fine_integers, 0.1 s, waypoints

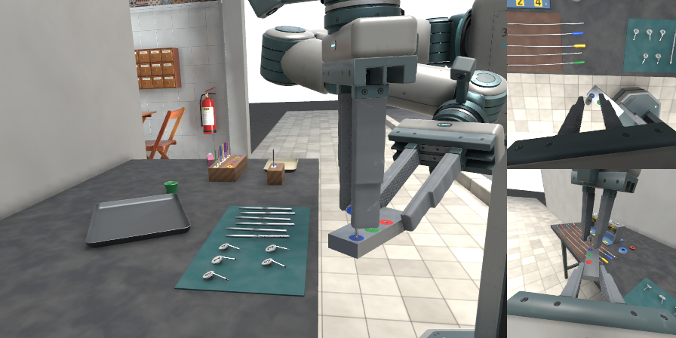R 659 -10 161, 90 0 -43, 0 -100 0, 36. L 744 0 194, -1 1 -100, -65 -76 0, 36. Camera 1046 198 322, -63 -74 -24, -75 66 -4
65891,-1012,16113,-26519,50,-16770,3559,74362,-24,19354,-29420,10965,162,3646

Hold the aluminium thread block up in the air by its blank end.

65839,-987,16080,-26551,60,-16716,2610,74354,-65,19486,-31331,-2096,167,3646
